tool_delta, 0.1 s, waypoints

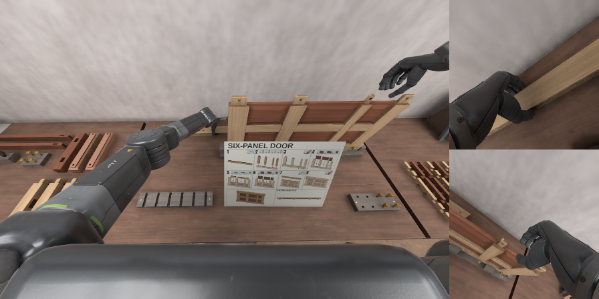R 560 302 459, 1 100 3, -7 -2 100, 26, tips 15 26 125, 21 67 125, 4 67 125, -12 67 121, -27 70 109. L -64 651 596, 0 100 1, 2 1 -100, 46, tips 15 -15 125, 21 -75 125, 4 -76 126, -12 -76 122, -27 -74 109. Base. Head 0 55. Camera 673, 0 82 57, 100 0 0

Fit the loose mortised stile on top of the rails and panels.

R500500500501500500500t500500500i500500500m500500500r499499500l500500500 L500500500499499500482t504457485i499523494m501514496r500506499l500503500 B500501500 E500497
